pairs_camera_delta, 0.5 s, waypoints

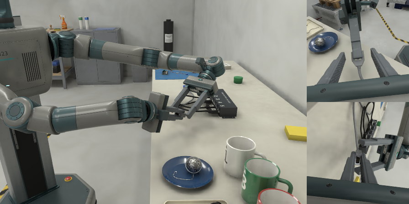R 98 46 947, 65 9 75, 24 -96 -10, 14. L 103 36 949, -59 71 -39, -72 -25 65, 70. Camera 484, -2 -93 -37

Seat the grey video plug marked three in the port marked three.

R: position x=+0 y=+0 z=+0 rotation rx=+28.5 ry=+3.9 rz=+33.1 grip=-14 | L: position x=+24 y=-23 z=+17 rotation rx=+7.8 ry=+2.6 rz=-6.8
